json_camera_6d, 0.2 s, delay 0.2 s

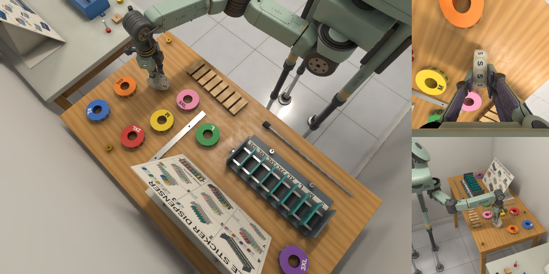R -189 -236 959, 3 34 94, 24 -91 33, 25. Base. Camera 904, -3 -34 -94
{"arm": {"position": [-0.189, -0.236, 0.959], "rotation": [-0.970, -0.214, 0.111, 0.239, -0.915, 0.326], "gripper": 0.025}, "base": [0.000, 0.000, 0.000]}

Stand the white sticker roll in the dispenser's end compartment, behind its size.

{"arm": {"position": [-0.167, -0.226, 0.920], "rotation": [-0.980, -0.175, 0.100, 0.198, -0.924, 0.328], "gripper": 0.000}, "base": [0.000, 0.000, 0.000]}
